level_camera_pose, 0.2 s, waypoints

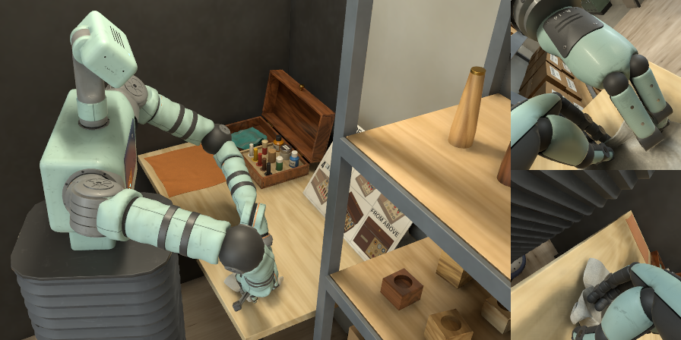R -9 1189 1068, 20 97 14, -50 -2 87, 30, tips 12 18 105, 18 61 105, 3 61 105. L 36 1188 1092, 0 100 0, -50 0 87, 0, tips 12 -30 106, 18 -43 106, 2 -41 105. Base. Camera 1218, 0 59 81, 100 0 0
R498797517520597514450498587030t500500500i500500500m500500500 L509797523500600500450500587000t500500500i500500500m500500500 B500500500

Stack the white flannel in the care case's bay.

R497794516520597514450498587030i500501500 Lt505467484i497521489m503507495
